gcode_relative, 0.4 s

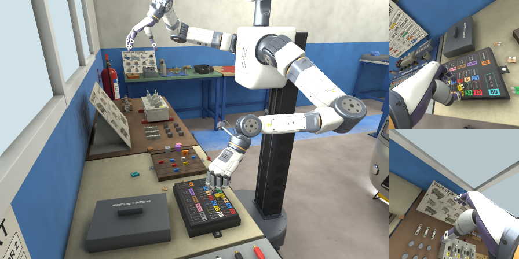R 595 -63 1261, 0 0 -100, 100 0 0, 96, tips 15 -12 123, 21 106 124, 4 106 125, -13 107 122, -28 104 102. L 385 516 872, 0 -1 -100, -88 -47 0, 18, tips 15 -24 124, 16 -70 125, 6 -43 74, -10 -40 66, -21 -39 59. Base. Camera 579 1133 1352, -17 -90 -39, -98 19 0

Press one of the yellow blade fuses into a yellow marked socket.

T2 G91 G1 X1.3 Y-2.6 Z-9.1 A0.5 B0.5 C0.0 S18.1
